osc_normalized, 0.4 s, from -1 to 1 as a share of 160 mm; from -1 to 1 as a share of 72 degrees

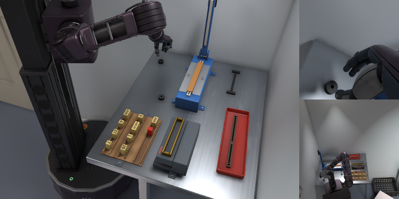R 396 79 64, 0 0 -100, 64 77 0, 32, tips 12 17 104, 20 62 105, 5 62 105, -8 34 56, -18 33 50. Base. Camera 350 -996 778, 0 73 -68, 100 1 0

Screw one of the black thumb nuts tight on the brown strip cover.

[0.000, 0.002, -0.088, 0.000, 0.000, 0.000, 0.19, 0.000, 0.000, 0.000, 0.000, 0.000, 0.000, 0.000, 0.000, 0.000, 0.000, 0.000, 0.000, 0.000, 0.000, 0.000, 0.000, 0.000, 0.000]
